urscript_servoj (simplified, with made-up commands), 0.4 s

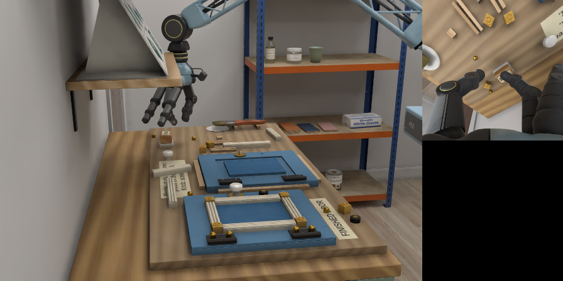R joints 25 48 11 73 -8 60 -67, 837 -255 107, 1 2 -100, 59 80 2, 33, tips 0 -29 176, 30 121 160, 0 27 178, -30 124 158. Torso joints 529. Base. Camera 743 1292 507, 0 -95 -30, -100 1 -1
servoj([0.4389, 0.8320, 0.1970, 1.2693, -0.1378, 1.0519, -1.1730])
rq_move(200)
set_thumb([0.000, -0.029, 0.176])
set_index([0.030, 0.121, 0.160])
set_middle([0.000, 0.027, 0.178])
set_ring([-0.030, 0.124, 0.158])
set_torso([0.529])
set_base([0.000, 0.000, 0.0000])

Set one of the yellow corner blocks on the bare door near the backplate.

servoj([0.4151, 0.9919, 0.1093, 1.0050, -0.0685, 1.1300, -0.8865])
rq_move(199)
set_index([0.030, 0.124, 0.157])
set_ring([-0.030, 0.125, 0.157])
set_base([0.000, 0.000, -0.0004])
